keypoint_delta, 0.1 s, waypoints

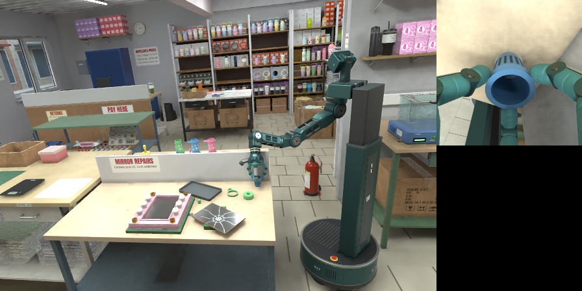R 165 767 1475, 4 100 5, 21 -6 98, 45, tips 0 -30 153, 27 16 153, -27 16 152. Base. Camera 827, -3 35 94, 100 9 0

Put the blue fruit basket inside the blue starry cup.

R501457500502498514497500485t500512496i485491494m514492494 B500500500
